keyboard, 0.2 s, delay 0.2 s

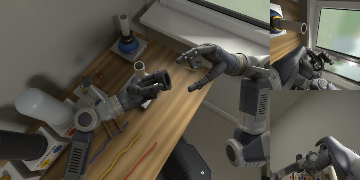R 105 337 185, -86 15 -48, -42 -74 53, 49, tips 15 3 124, 15 91 126, 7 43 75, -10 41 66, -21 39 60. L 43 369 184, 87 -50 -1, -35 -60 -72, 52, tips 15 -13 124, 24 -79 125, 7 -79 125, -10 -42 56, -22 -42 51. Base. Camera 654, -8 91 40, 100 9 0

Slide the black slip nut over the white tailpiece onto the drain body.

R> a13 f8 x1 L> r1 x15
